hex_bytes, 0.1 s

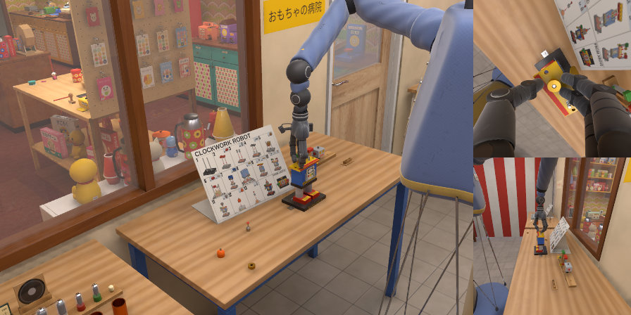R 212 800 1664, 0 100 0, -13 0 99, 30, tips 0 -27 177, 15 26 178, -15 26 178. Base. Camera 1000, -2 42 91, 100 5 0

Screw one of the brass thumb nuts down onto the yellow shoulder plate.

8058078048058065C2CD5800800800800800800800800800800800800
